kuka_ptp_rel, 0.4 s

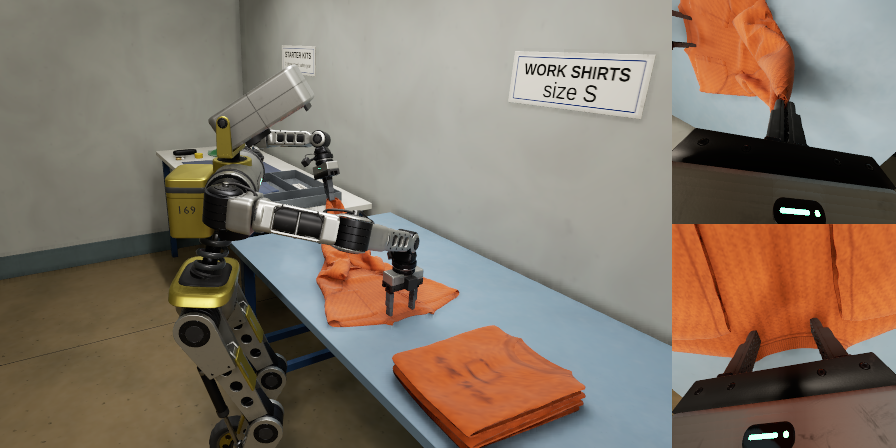R joints 82 13 -108 67 -89 69 -63, 510 -64 14, 0 0 -100, 88 47 0, 70. L joints 71 102 -66 122 112 -76 47, 321 361 218, 18 -34 -92, -42 82 -38, 3. Torso joints 418. Base. Camera 242 -1301 724, 6 94 -34, 100 -5 2

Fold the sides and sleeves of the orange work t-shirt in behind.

R: PTP_REL {A1 -0.17, A2 -0.21, A3 0.05, A4 -0.40, A5 0.12, A6 0.02, A7 0.28}
L: PTP_REL {A1 -2.55, A2 5.88, A3 -7.81, A4 -2.81, A5 2.58, A6 7.82, A7 -12.71}
L: GRIP(1.1)
